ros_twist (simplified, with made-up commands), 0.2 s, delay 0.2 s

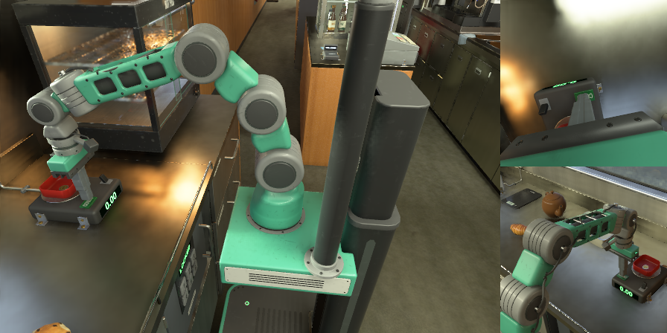R 574 43 960, 0 -1 -100, 0 100 -1, 0. Camera 49 654 1517, 10 -82 -57, -99 -12 0

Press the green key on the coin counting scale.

twist: {linear: {x: 0.000, y: 0.002, z: -0.001}, angular: {x: 0.00, y: 0.00, z: 0.00}}
gripper: {position: 0.000}
